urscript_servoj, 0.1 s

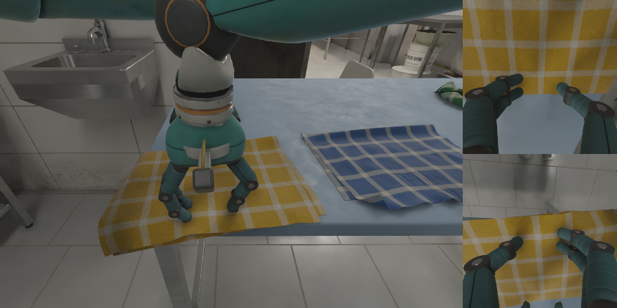R joints 82 23 -83 86 76 -75 -16, 426 31 818, 5 3 -100, -11 99 2, 50, tips 0 -34 145, 12 33 147, -12 33 147. L joints 79 12 -55 35 66 -86 -49, 581 46 835, -3 -2 -100, -11 99 -1, 50, tips 0 34 146, 12 -33 146, -12 -33 147. Torso joints 489. Base. Head 0 34. Camera 196 0 1065, 83 0 -56, 0 -100 0
servoj([1.4331, 0.4048, -1.4567, 1.4969, 1.3296, -1.3119, -0.2731]) # right
rq_move(154) # right
set_thumb([0.000, -0.034, 0.145]) # right
set_index([0.012, 0.033, 0.147]) # right
set_middle([-0.012, 0.033, 0.147]) # right
servoj([1.3862, 0.2015, -0.9574, 0.6028, 1.1520, -1.5032, -0.8573]) # left
rq_move(154) # left
set_thumb([0.000, 0.034, 0.146]) # left
set_index([0.012, -0.033, 0.146]) # left
set_middle([-0.012, -0.033, 0.147]) # left
set_torso([0.489])
set_base([0.000, 0.000, 0.0000])
set_head([-0.0016, 0.5995])

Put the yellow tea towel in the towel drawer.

servoj([1.4335, 0.4030, -1.4583, 1.4953, 1.3278, -1.3124, -0.2723]) # right
set_thumb([0.000, -0.035, 0.145]) # right
set_index([0.012, 0.034, 0.147]) # right
set_middle([-0.012, 0.032, 0.147]) # right
servoj([1.3842, 0.1951, -0.9583, 0.5896, 1.1498, -1.4949, -0.8637]) # left
